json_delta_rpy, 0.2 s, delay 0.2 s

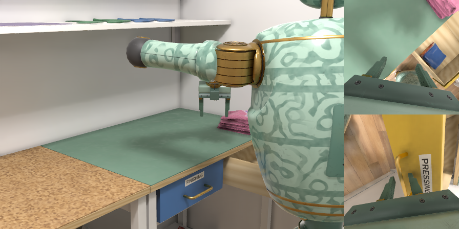R 355 -272 696, 55 47 -69, 53 44 72, 36. L 488 174 954, 29 -9 -95, -26 -96 1, 78. Base. Camera -926 571 1312, 96 -16 -24, -17 -99 0

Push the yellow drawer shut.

{}
